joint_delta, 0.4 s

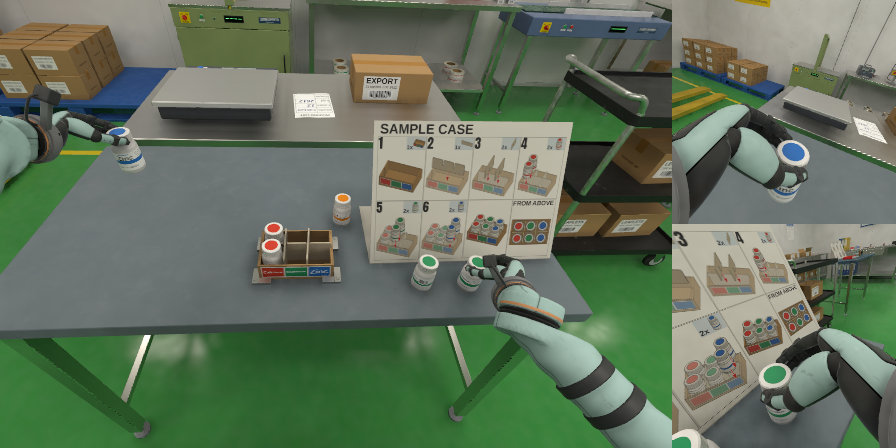R joints -7 42 2 124 14 -78 147, 453 -446 72, 78 12 -61, 15 -99 0, 33, tips 13 16 104, 18 61 105, 3 62 105. L joints 67 31 -17 62 59 -56 82, 768 166 262, 39 -74 -54, -88 -47 0, 33, tips 12 -14 105, 17 -59 105, 3 -60 105. Torso joints 223. Base. Head -18 36. Camera 155 -28 570, 67 -25 -70, -31 -95 5

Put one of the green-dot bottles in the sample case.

R514511528536558448488485t502522495i499486497m500493498 L500501500501500499501485t501477495i500513496m501509497 B500500500
